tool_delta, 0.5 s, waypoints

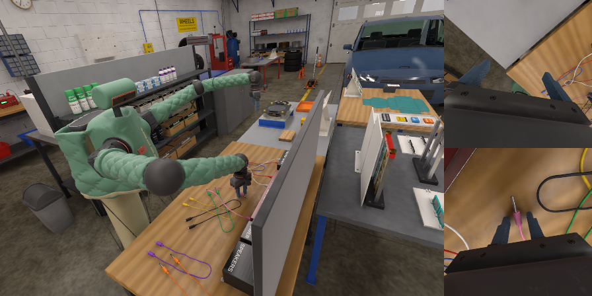R 30 800 893, 0 100 0, -81 0 -58, 36. L 201 531 1537, -1 100 0, 10 0 -99, 110. Base. Camera 814, -5 49 87, 100 10 0

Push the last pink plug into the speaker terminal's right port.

R500500500500500500464 L500500500 B500500500
